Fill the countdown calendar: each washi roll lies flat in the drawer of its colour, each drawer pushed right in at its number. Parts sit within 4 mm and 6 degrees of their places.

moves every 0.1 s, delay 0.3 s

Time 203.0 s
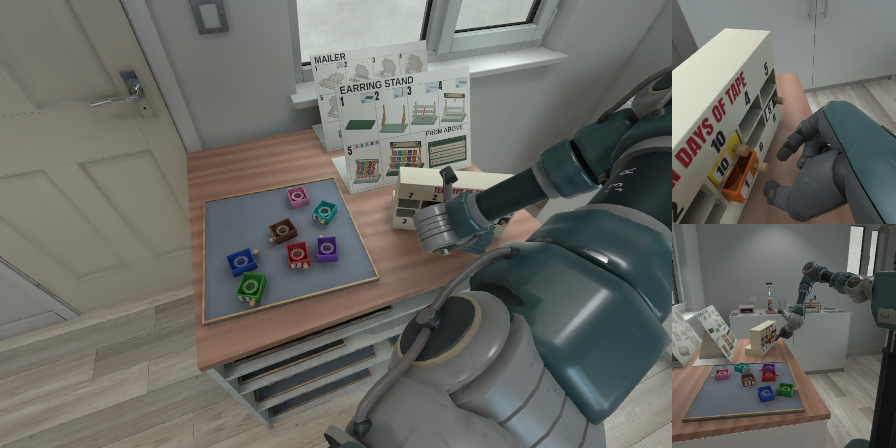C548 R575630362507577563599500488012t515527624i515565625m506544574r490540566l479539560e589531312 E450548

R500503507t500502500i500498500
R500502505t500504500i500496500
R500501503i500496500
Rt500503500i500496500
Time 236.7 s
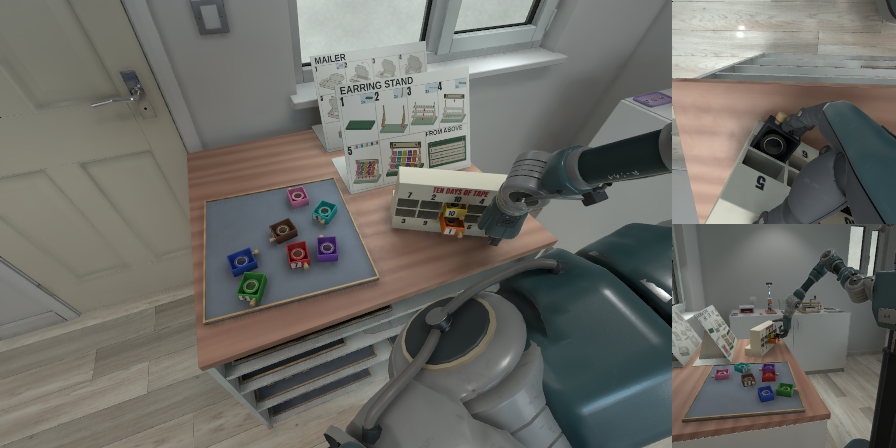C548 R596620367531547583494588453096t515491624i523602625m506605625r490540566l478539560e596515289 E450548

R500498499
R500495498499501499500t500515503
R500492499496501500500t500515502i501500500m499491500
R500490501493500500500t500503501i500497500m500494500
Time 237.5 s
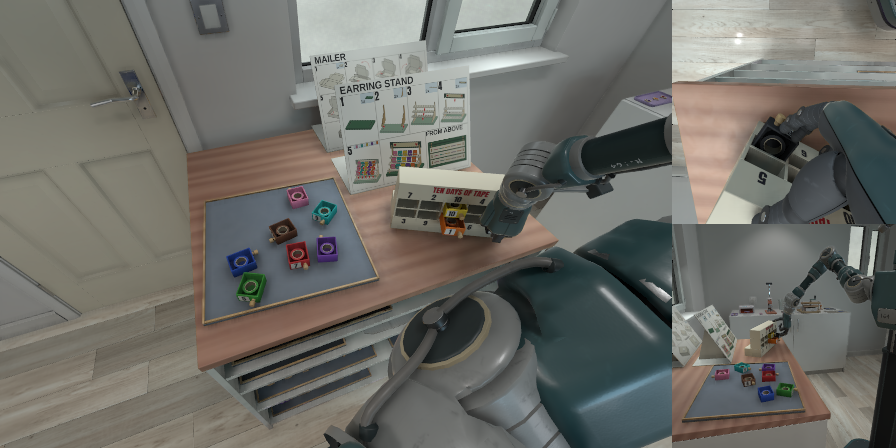C548 R596617366531551580494585448084t514498625i524598625m506597625r490540566l478539560e594511288 E450548

R499506496499500500500t500496498i500501499m500500499r500500501l500500501
R499510494502500499500t499500500i500501500m500498500l500500501
R499513494505500499500t500503501r500501500
R499512495508500499500t500509501i500498500m500496500r500501498l500500498
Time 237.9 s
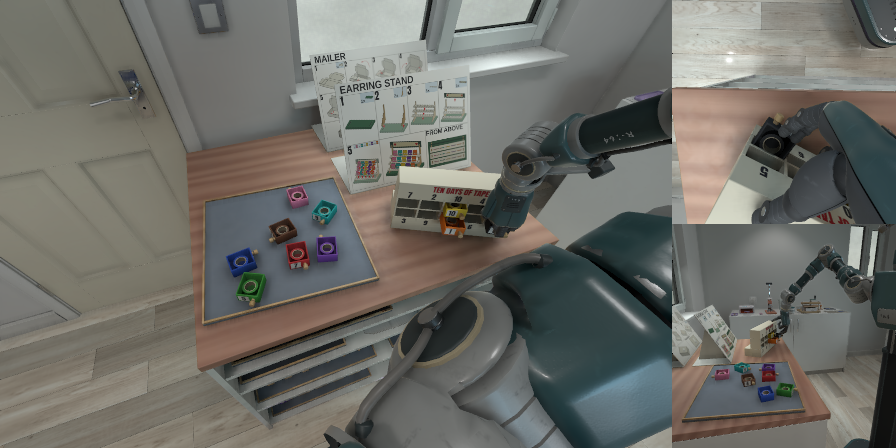C548 R596616367531559574492579440079t515501626i524593626m506595626r490540564l479539558e592510290 E450548

R499510498509500499500
R499508501510500499500r500500498
R499506505512500499500
R500504509515500498500t500511502i500504500m500503501r500500502l500500502
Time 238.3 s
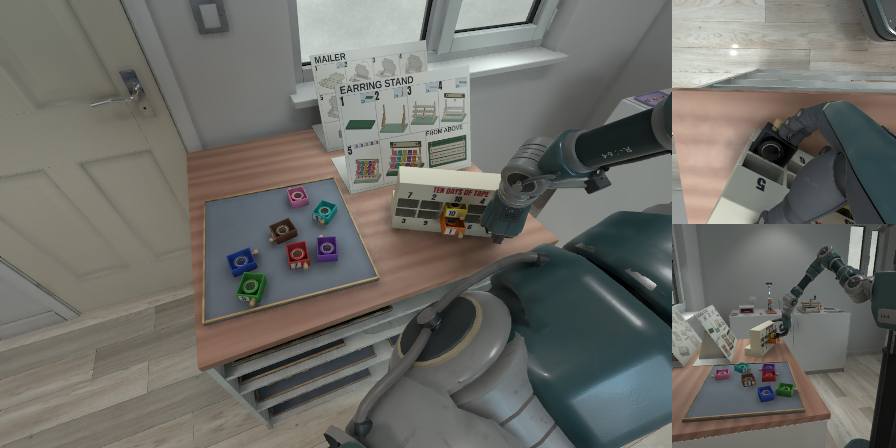C548 R597620366531554578494584445090t515489623i524594626m506593626r490541564l479539558e592510292 E450548

R501504512518500498500t500512502m500503501r500499503
R501503512518500498500t500513502i500503499m499502501r500500502
R500502511516500498500t501513502r500500502l501500501e518535485
R499502508512500498500t501513502e512527490
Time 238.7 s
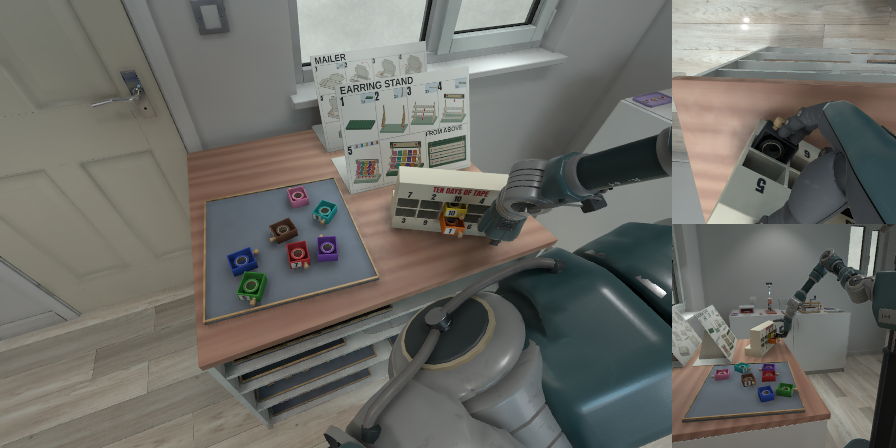C548 R597621368532540586495591460090t515490623i524594626m507596624r490541563l478539557e597516289 E450548

R498501505508500499500t501514502m499496502e506517496
Rt501514502m498495502e503509498
Rt501514502
Rt501515502m498494501
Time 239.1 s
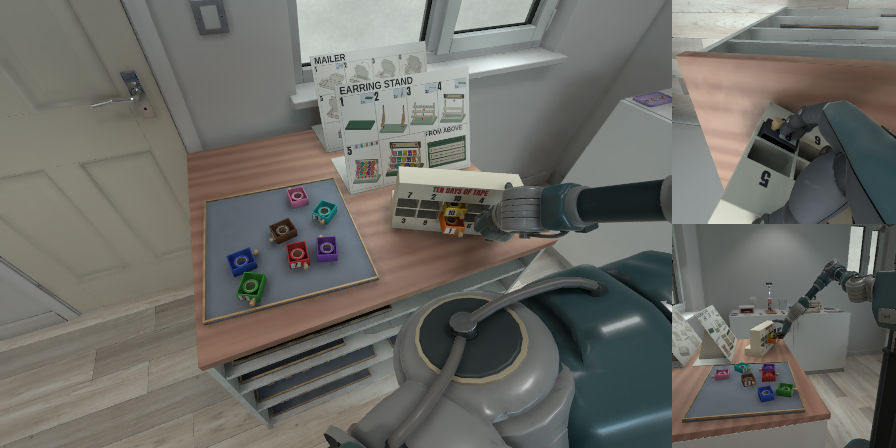C548 R597621371532521592498598478090t514493623i524596625m507600624r490540566l479539559e604529282 E450548

Rm498493501
Rt502516502
R498499499m498492500
R497496496501500500500t501511501i500498500m498496500
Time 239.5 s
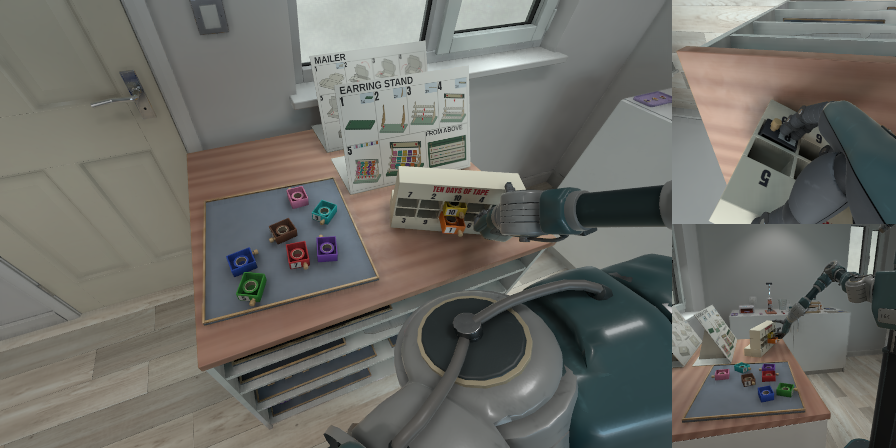C548 R597621371532519593498598481089t514494624i524596625m507600626r490540566l479539559e605529281 E450548

R498493496496500500500t500504501m499495500
R500490498491500501500t500505501i500497501m501501500r500500499
R500489502488499501500t500502500i500499501m501499500r499500500
R500490505487499502500
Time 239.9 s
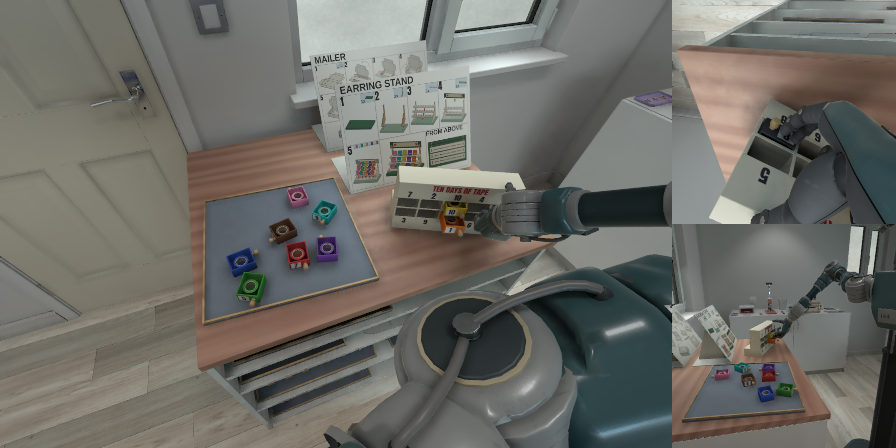C548 R597619370532520593498598480083t515498624i524595625m505595626r490540566l479539559e604529280 E450548

R498499503
R498507501500499500500t500499500
R499511499506500499500
R500511499509500499500r501500500
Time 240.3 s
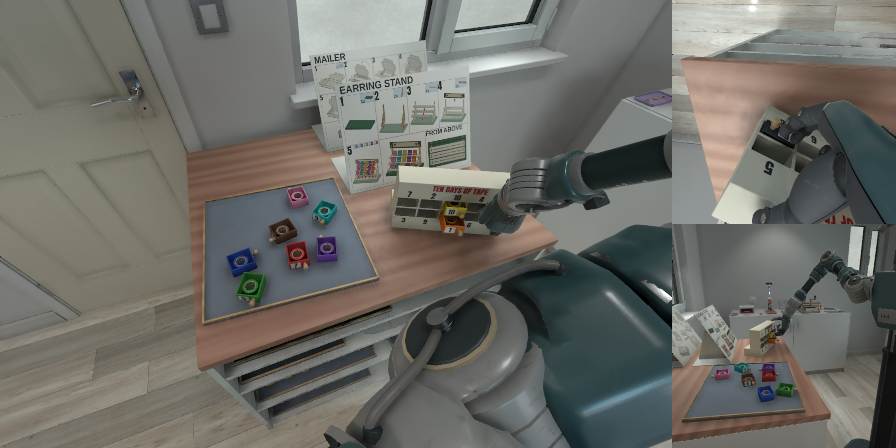C548 R597617371531536588496593463079t515500625i524594626m506594626r490540566l479539559e597515287 E450548

R500509501511500499500
R500506504512500499500t501506501
R499503504509500499500t501509501
Rt501511501
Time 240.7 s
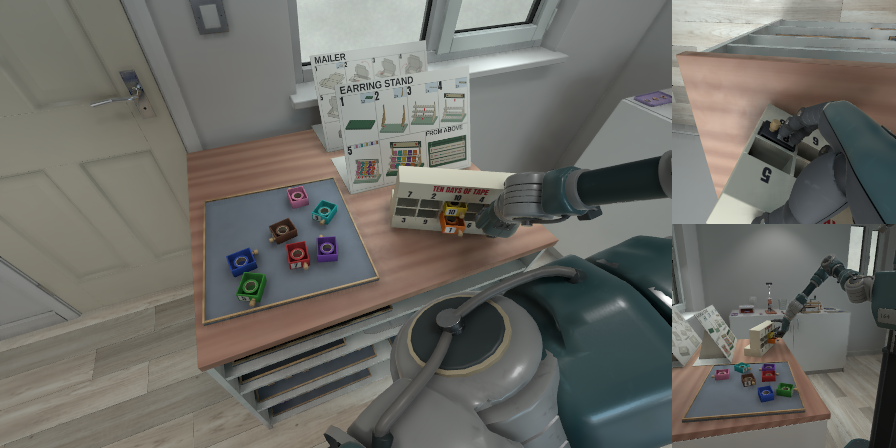C548 R597620372530528591497596472086t514493624i524594626m506594626r490540566l479539559e600521286 E450548

Rt501511501
Rt501512502
Rt501513501
Rt501514501
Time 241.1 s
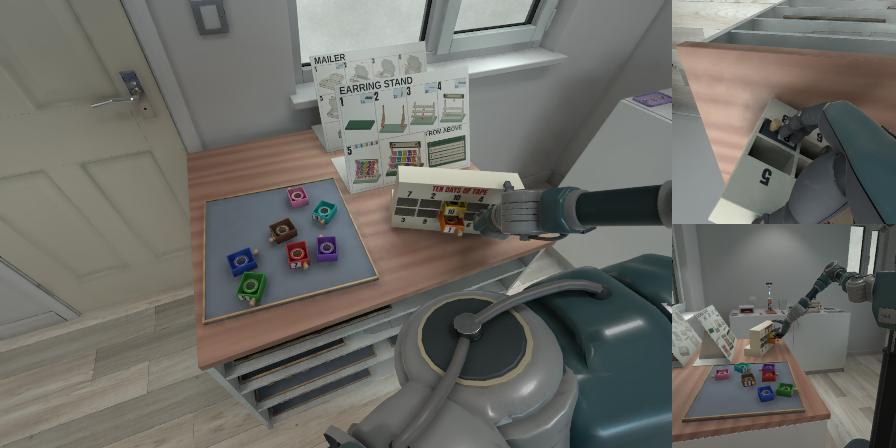C548 R597621373530519593498598481086t515494623i524594626m507594625r491540566l479539559e605530282 E450548

R500502503503500499500t501515501
Rt501516501m498499501
Rt501517501
hold
Rt501518501m499498502
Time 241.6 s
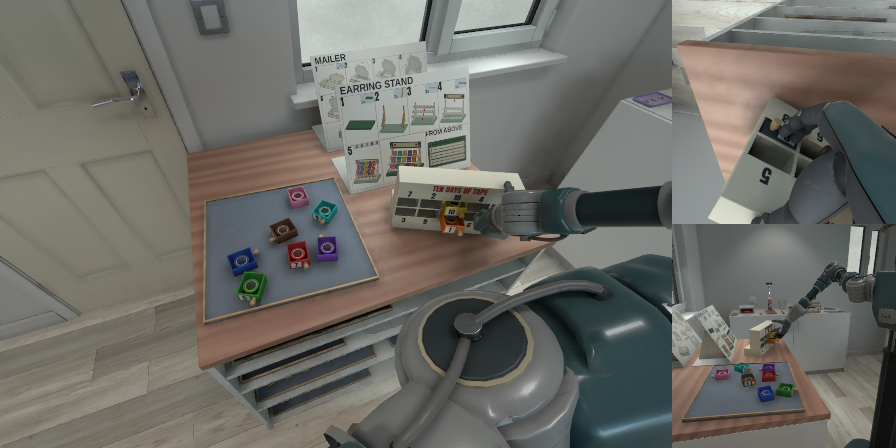C548 R597621373530518594499598482085t515495624i524594626m507595624r491540566l479539559e605530282 E450548

Rt501516502i500503499m498501502
R499501502t501515502i500504499m498503502
R499499501m498504502
R499495498500501500500t501516503
R498492495497501501500m499504501
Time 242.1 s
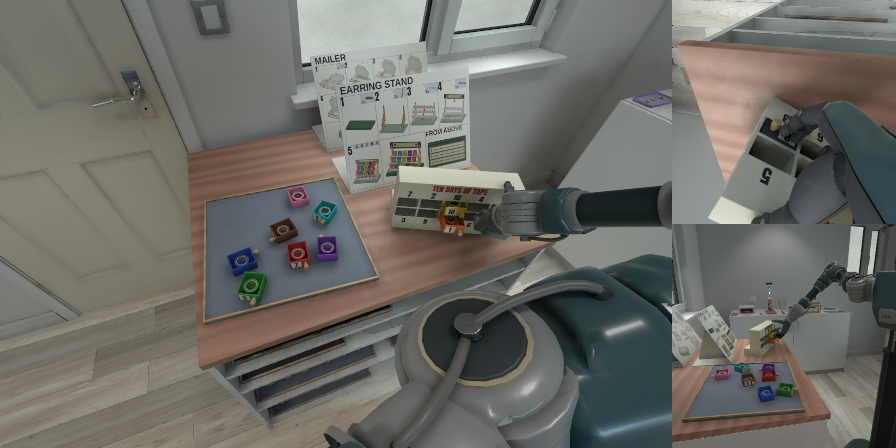C548 R597621373530518594499598481086t515495624i524596625m506595625r491540566l479539559e605530282 E450548

R498490492492501503500t502512502
R497489490487501505500m501500499e476455517
R497488490485501505500t501506500m501499499
R496489492484501505500t501502500e458451531
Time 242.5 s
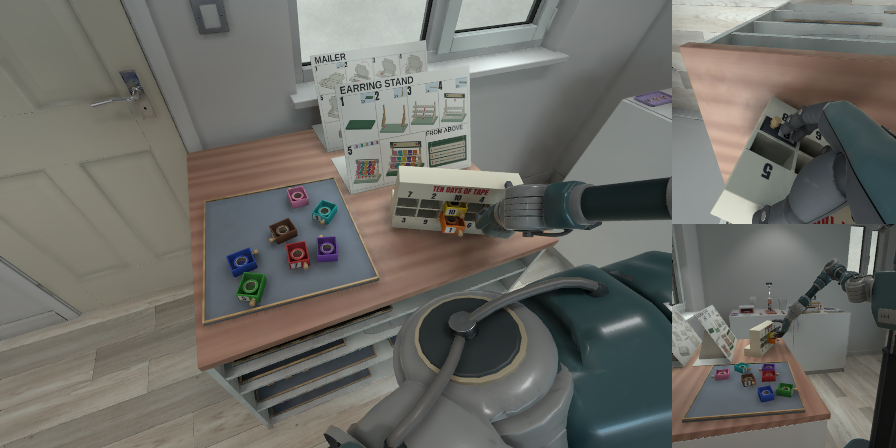C548 R597618371530522593498597477083t515501626i524598625m505600626r491540566l479539559e604527280 E450548

R496490494486500505500t500498500e458461530
R495491497489500504500t499490499m500499500e465473525
R495492498491500503500t499490498
R488491500490498503500t499498498i500493500m500495500e502501498
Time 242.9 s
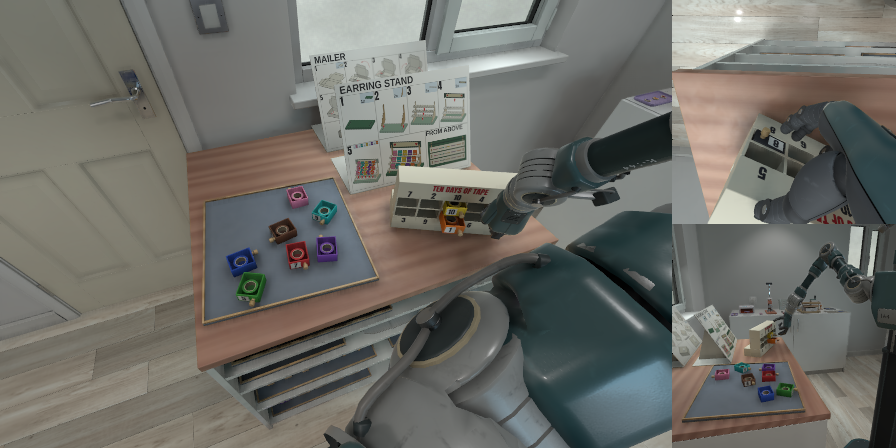C548 R596615367529545585490589456076t516507626i524598625m506599625r491540566l479539559e591507289 E450548

R476489503488494505500t500507499i500488500m500490500e513509492
R464487507487491506500t500511500i500487501m500488500e514513495
R457486511488489505500t500512500i500488500m500488500e511514503
R459488513490490504500t500509500i500495500m500490500
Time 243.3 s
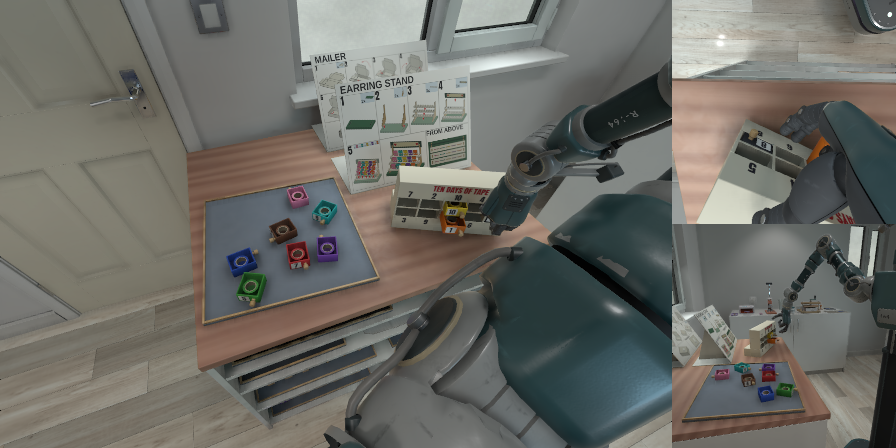C548 R593612366525558577487581443079t515501624i524593625m506595625r491540566l479539559e583499293 E450548

R467493513493492503500t500503500i500495500m500495500
R477500511495495502500t500502500i500498500m500497500
R486504509t500504500i500496500m500497500r500500499
R492506507t500500499i500499500m500499500r499500500
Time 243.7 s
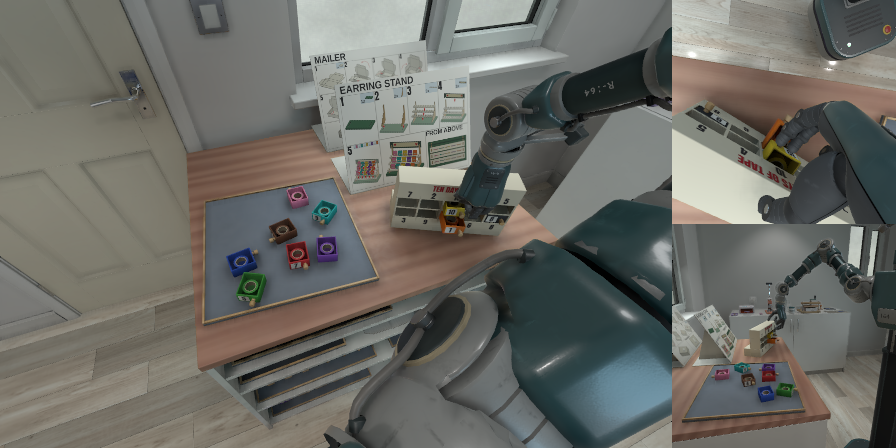C548 R576607371510571569491570429052t515514624i524581625m506581625r491540566l479539559e586504293 E450548

R495505504t500501500
R497502501t500499500i500501500
hold
R499500499
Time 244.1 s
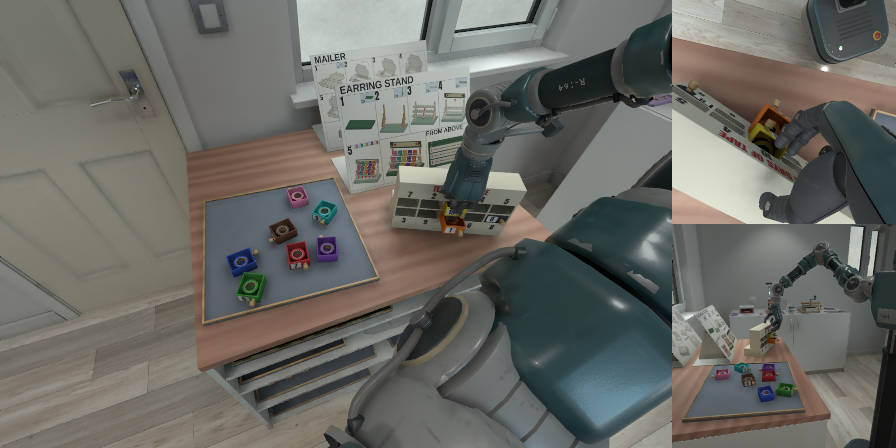C548 R570609374507574567492568427048t515515624i523578625m506578626r490540566l479539559e586507298 E450548

hold
hold
R500503499
R501506498
R501508495501500500500
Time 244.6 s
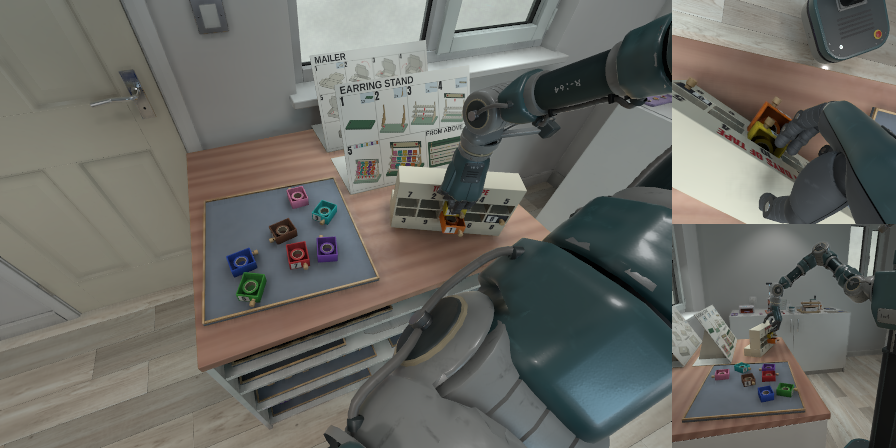C548 R570610375507573567492568427049t515515624i524578625m506579626r490540566l479539559e585507300 E450548

R500509492503500499500
R499510491506500499500
R498512491510500499500t500502500
R499513493513500498500
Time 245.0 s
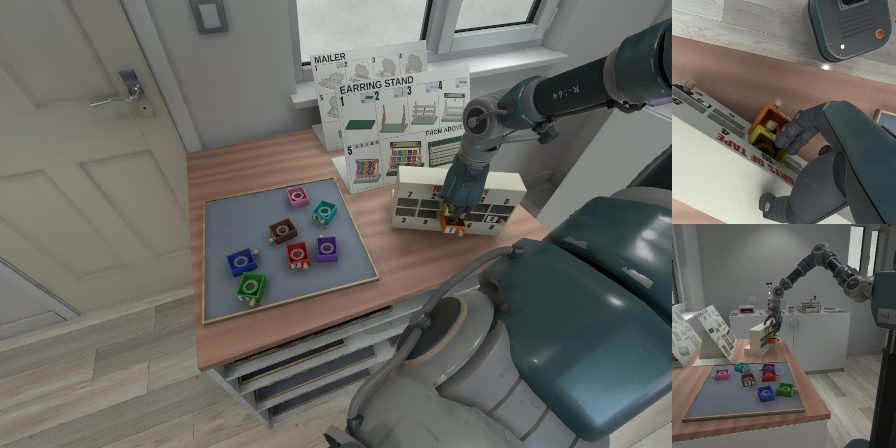C548 R570612374507573568492569428049t515515624i524578625m506579626r490540566l479539559e585508300 E450548

R500513496514500498500t500510500e481490513
R499509499513500498500t500514500e483493513
R499506502513500499500t501518500e504506503
R500505505515500499500t501521499e531525488
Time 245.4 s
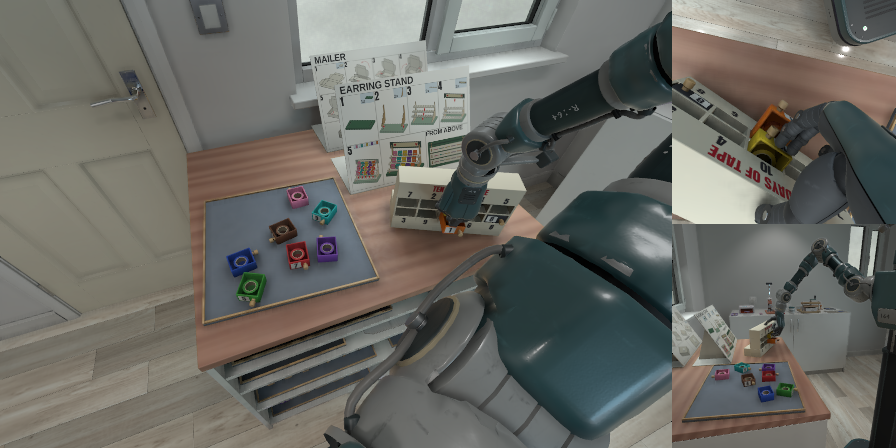C548 R570616372509561579494580440060t514504624i524578625m506579625r490540566l479539559e582504301 E450548

R501504507517500499500t501522498m501498500e545540479
R500504508517500499500t501522498e543545479
R499504507515500498500t502522498e533541484
R499504505510500498500t502522498m500498501e519527491
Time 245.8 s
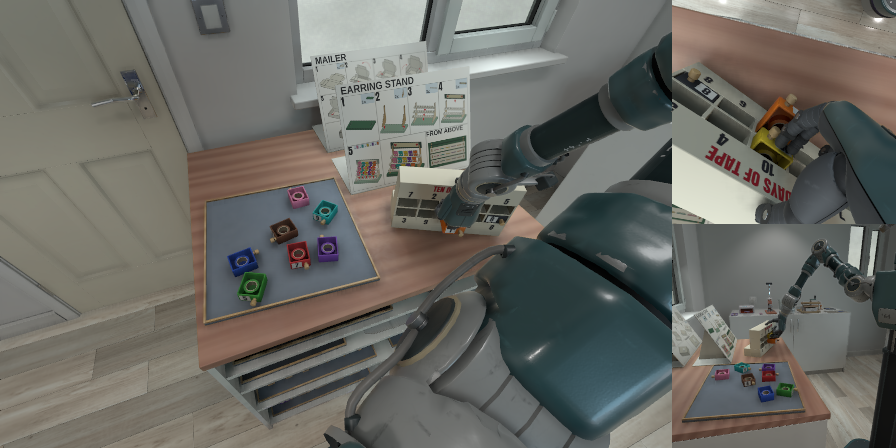C548 R571617374510544589496590457058t514506624i523578625m506579625r490540566l479539559e584505301 E450548

Rt502522498e507513498
hold
Rt503523497
R499502503t502520497i501505500m500502501
